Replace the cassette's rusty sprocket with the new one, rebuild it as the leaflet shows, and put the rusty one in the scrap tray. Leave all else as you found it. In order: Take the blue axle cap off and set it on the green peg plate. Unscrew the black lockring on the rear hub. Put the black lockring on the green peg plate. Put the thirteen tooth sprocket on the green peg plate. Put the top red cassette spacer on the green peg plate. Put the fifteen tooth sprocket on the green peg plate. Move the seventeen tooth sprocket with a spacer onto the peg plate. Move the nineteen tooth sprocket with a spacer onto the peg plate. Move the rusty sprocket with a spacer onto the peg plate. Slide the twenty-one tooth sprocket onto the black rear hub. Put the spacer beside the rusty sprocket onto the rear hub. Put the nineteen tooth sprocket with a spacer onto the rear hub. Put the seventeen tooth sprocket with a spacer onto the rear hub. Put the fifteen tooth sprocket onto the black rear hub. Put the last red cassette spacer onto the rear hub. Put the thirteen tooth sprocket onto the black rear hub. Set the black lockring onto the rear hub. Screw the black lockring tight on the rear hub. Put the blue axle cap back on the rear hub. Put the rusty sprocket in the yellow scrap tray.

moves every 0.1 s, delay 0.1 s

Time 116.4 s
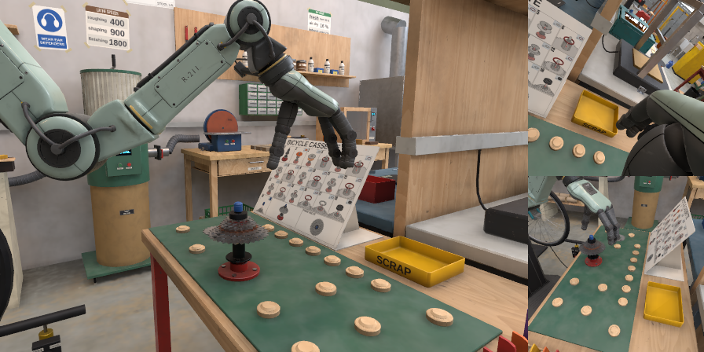C510 R522520410500600500596500528115t519487648i527625649m505626650r484626645e425511384

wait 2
Ri501500500m501500500r500488501
Ri502500500m502500500r500451492
Ri503500500m502500500r502431465
Rm502500500r503443438
Rr504475447
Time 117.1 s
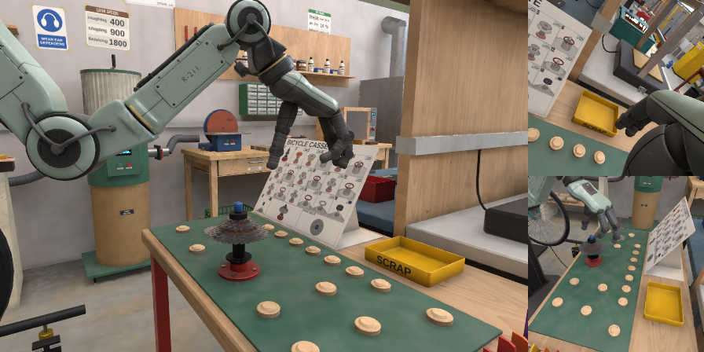C510 R522520410500600500596500528115t519487647i530625649m507626650r486553608e425511384

Rr501495472
hold
Ri500499500
R496501501t500504501i500494501m500496500
R491503503500501500500t500507501i500491501m500493500
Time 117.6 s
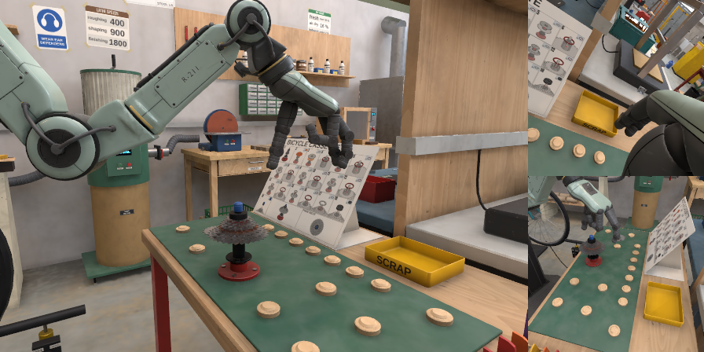C510 R522520410500600500596500528115t520488648i530622650m508625650r487548580e424512384

R483506507t500509501i500489500m500490500
R475509510500502500500t500510500i500490500m500490500
R467512512500503500500t500510500i500490500m500489500
R462514515500503500500t500510500i500490500m500489500
R460514516500503501500t500510500i500490500m500489500
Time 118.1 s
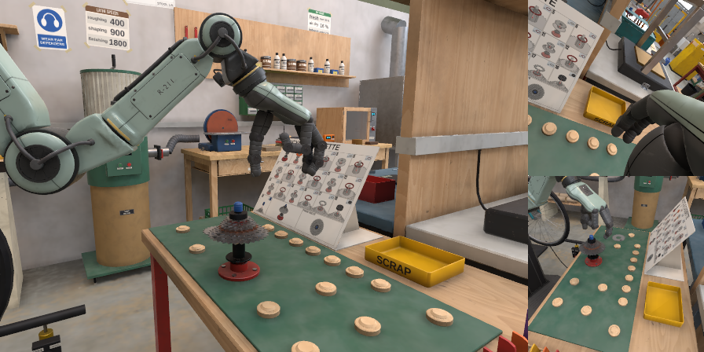C510 R509525415501600500597499524087t520502649i530606650m508610650r487548580e415517385

R462514515500503501500t500511500i500490500m500490500
R468512513t500511500i500490500m500490500
R474510510500502501500t500510500i500489500m500490500
R481507507t500510500i500494500m500489500
R487505505500501500500t500509500i500495500m500495500
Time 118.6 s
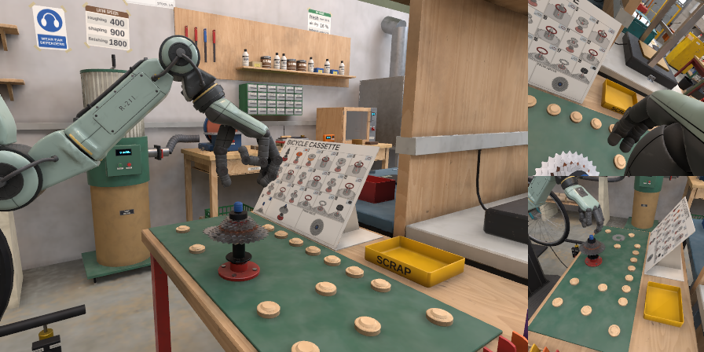C510 R490532423500600500598500519050t520520649i530589650m508591650r487548580e396524385

R493503503t500503500i500496500m500495500
Rt500503500m500496500
Rt500500499i500499500m500499500
Rt500507499i500496499m500497499r500501498
R500500500t500501500i501500500m500499500r500500499
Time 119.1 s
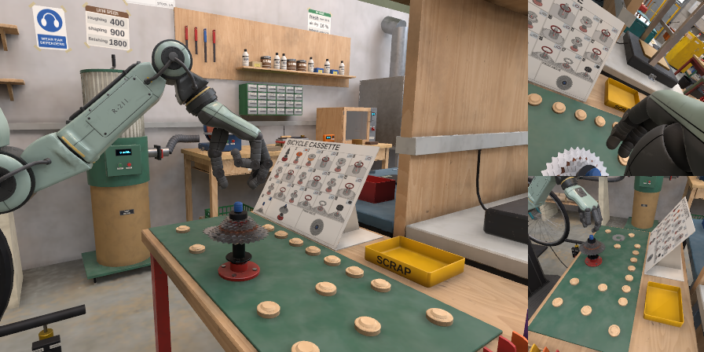C510 R488533424500600500598500519041t520525648i530585650m508586650r487548580e395525385

Rt500501500i500499500m500499500
Rt500505499i500498499m500497499r500500499
Rt500500501i500501500m501500500r500500501
Rt500499501m500501501
Rm500502501
Rt500499500
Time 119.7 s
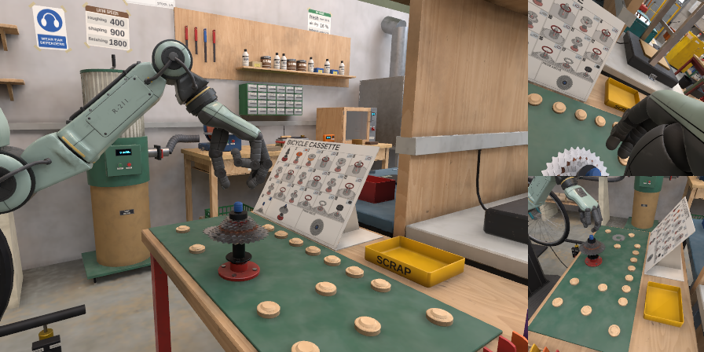C510 R488533424500600500598500519038t520528649i531585650m508585650r487548580e395525385

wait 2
R499504500500497500500
R499509500500493500500
R499513500500489500500
R498515500500487500500
R498517500500490500500
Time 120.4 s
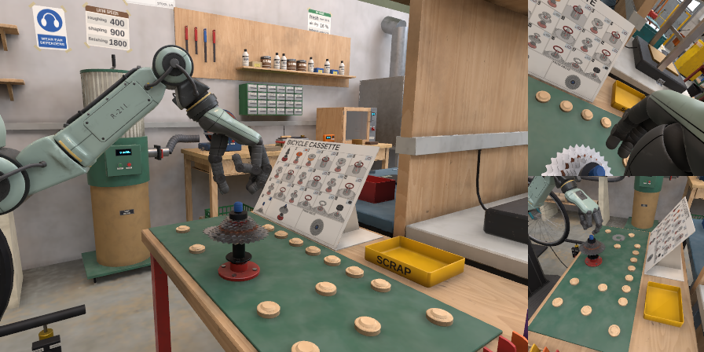C510 R488537424500600500595500531038t520527649i531585650m508585650r487548580e392526383

R499517500t500501500m500499500
R500514500t500505500i500496500m500496500
R500510500t500506500i500495500m500495500
R500505500t500505500i500495500m500495500
Rt500505500i500495500m500494500
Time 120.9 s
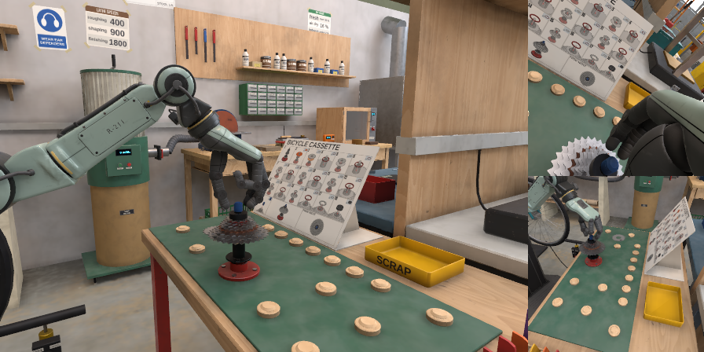C510 R487544424500600500593500537029t520532649i531581650m508581650r487548580e389527381

Rt500505500i500495500m500494500
Rt500504500i500495500m500494500
Rt500505500i500495500m500494500
Rt500505500i500495500m500494500
Rt500505500i500495500m500499500
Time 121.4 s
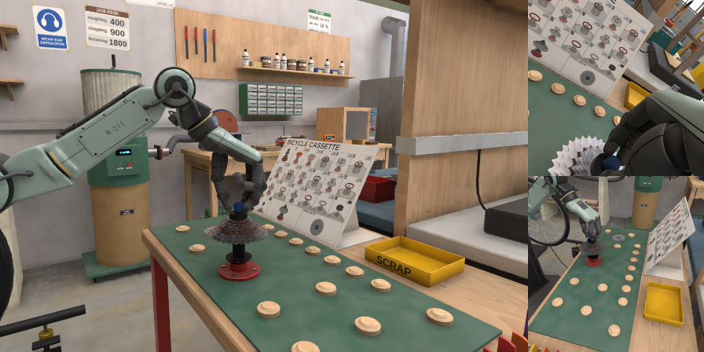C510 R487545424500600500593500537014t520539649i531573650m508572651r487548580e389527381

Rt499500500i500495500m500500499
Rt500506498i499497499m500495498r500500499
Rt501515495i499494497m499490496r500500497
Rt502519494i498492497m499489496r500500496
Rr500500496
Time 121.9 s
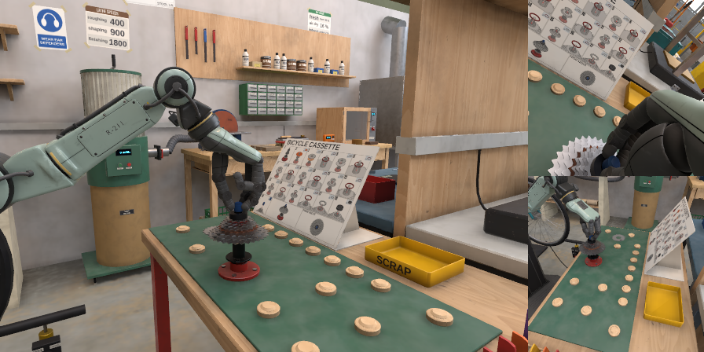C510 R487545424500600500593500537009t520542649i531570650m508570650r487548578e389527381

Rr500500496
Rr500500497
Ri499492497r500500497
R500498500r500501497
R500496500
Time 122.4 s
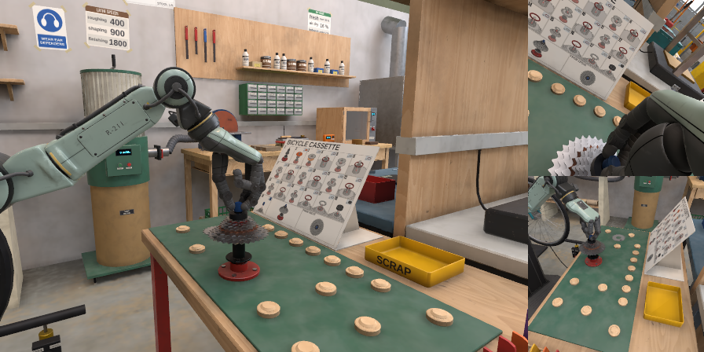C510 R487545424500600500593500537008t520542649i531569650m507570650r487548572e389527381

R500493500r500501497
R500490500t502520493i498491497m500490496
R501488502t502522492i497490496m500489495r500501498
R504487505500501500500t502517494i498492497m500492496r500502498
R510489511500504500500
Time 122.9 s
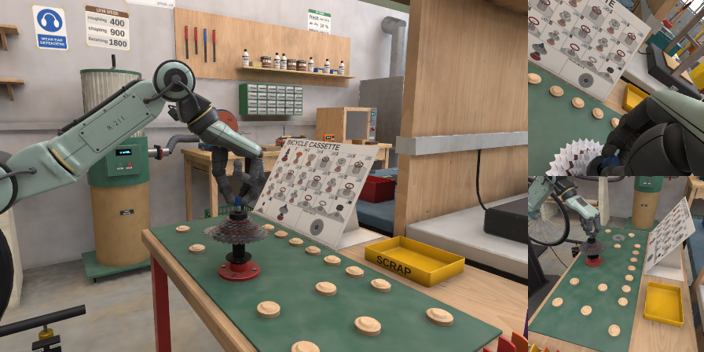C510 R488540424501600500593499537008t520543649i531570650m508569650r487550568e392526383

R516495519500507500500
R523500527500510499500
R528504533500513499500t501518494i498491497m500491496
R529510535500515499500t501520493i498489496m500490496
R529518534500515498500t502523491i497488495m499489495
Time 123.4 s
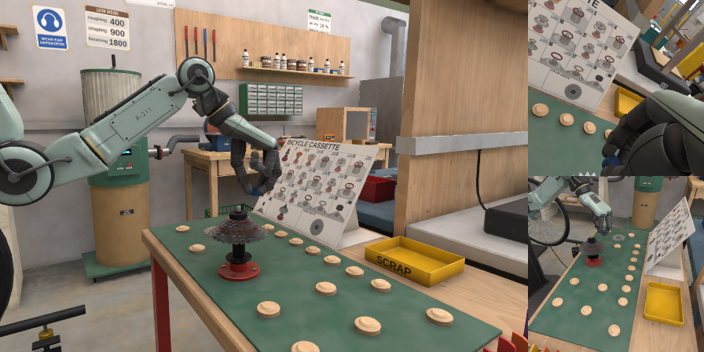C510 R500539438501600500598499519008t520543648i531570650m508569650r487552567e404521393

R525527530500515497500m499488494
R520535524500515497500t502524491
R514542517500515497500t502523491
R509546511501515497500
R504545506501514498500
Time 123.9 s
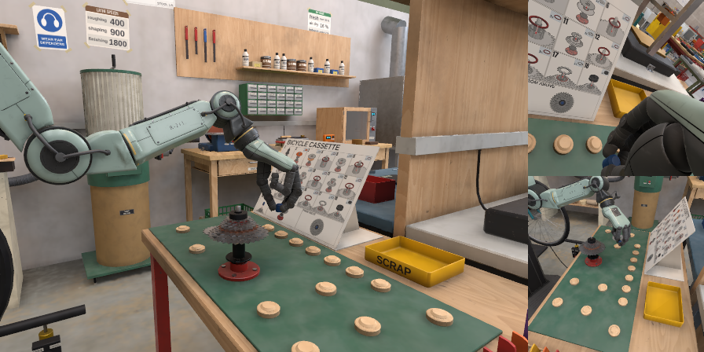C510 R511558451503600499599497490007t520543648i531570650m508569650r487552567e409516403

R502541502500512498500
R500534500500510498500
R499527499500508498500
R499519499500505499500
R499512500
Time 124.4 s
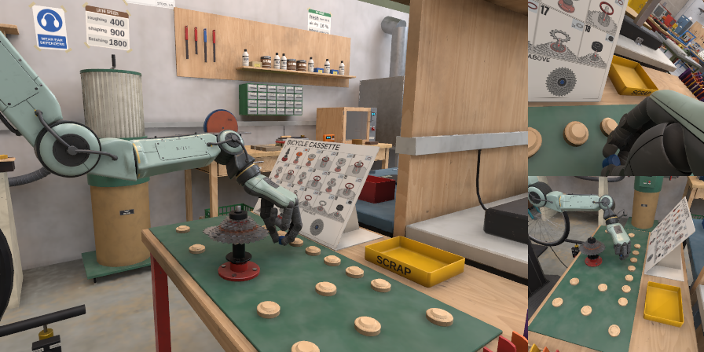C510 R512577452506600498595494470007t520543648i531570650m508569650r487552567e411514406

R500508500500501500500t501519493i498489496m500491496
R500507500t500515495i498490497m500492497
R500505500
Rt501517494
R499504499500500500500t502520493i498489496m500490495
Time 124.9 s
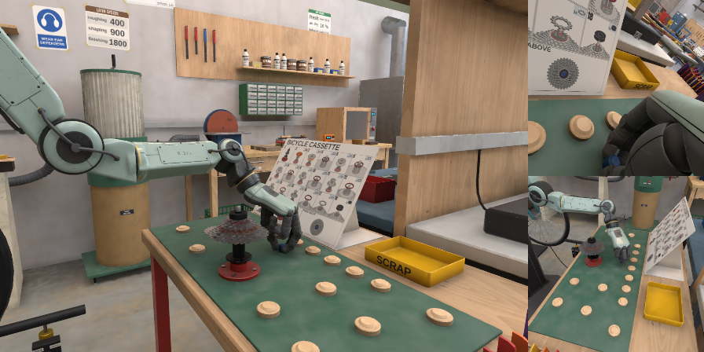C510 R512580452506600498595494469008t519543648i531570650m508570650r487552567e411513407

Rt502522492i497487495m500488494
R501500500t502523491m499488494
hold
R500501500
hold
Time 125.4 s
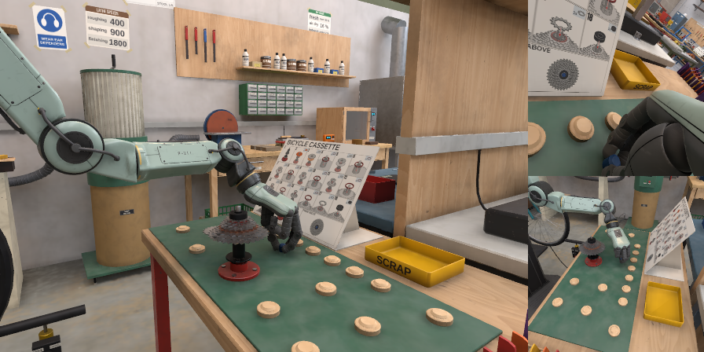C510 R513580453506600498595494469007t519543648i530570650m507569650r487552567e411513407

hold
R499502499t501513496i499492497m500494497
R499504499t500501500i500499500m500499500
Rt500499500i500501500m500501500
hold
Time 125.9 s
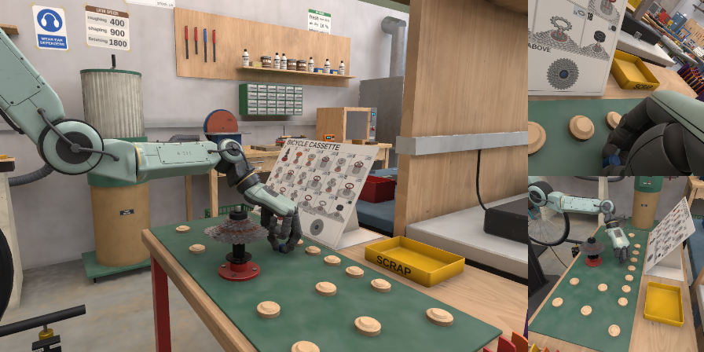C510 R512580452506600498595494469009t520543648i531572650m507571651r487552567e411513407

Rt500498500i499500499m500500499
R499503499i499500499m500500499
R499497499t500494500i499503499m500503499
R499489500t499488501i500508500m500509500r500498505
R500479501500502500500t499486501i500511500m501513500r500498506
